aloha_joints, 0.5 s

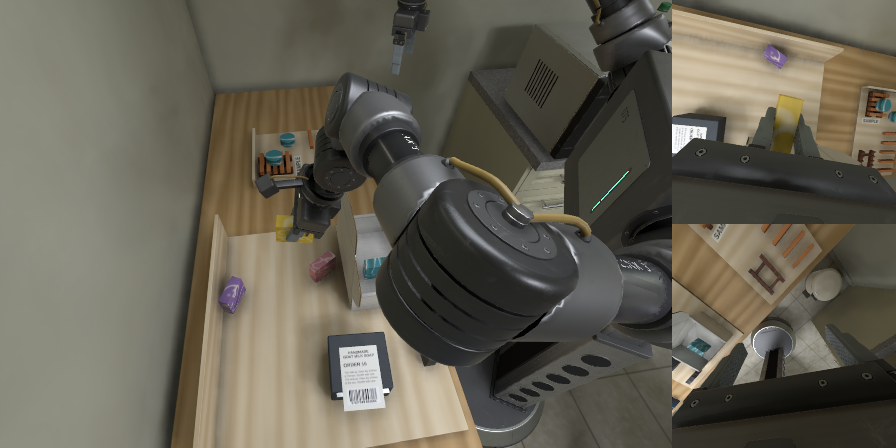R joints 133 21 -130 82 -74 42 142, 578 -268 1261, 0 0 -100, 0 -100 0, 110. L joints 120 35 -114 103 -72 -1 2, 613 282 1185, 41 6 -91, 41 -90 13, 25. Torso joints 837. Base. Camera 398 598 1680, 24 -57 -79, -92 -39 1
[2.098, 0.607, -1.990, 1.794, -1.255, -0.016, 0.040, 0.22, 2.315, 0.369, -2.275, 1.433, -1.300, 0.730, 2.486, 1.00, 0.837, 0.000, 0.000, 0.000]

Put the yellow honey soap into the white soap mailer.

[2.410, 0.493, -2.040, 2.064, -1.241, 0.194, 0.432, 0.14, 2.315, 0.369, -2.275, 1.433, -1.299, 0.729, 2.486, 1.00, 0.838, 0.000, 0.000, 0.000]
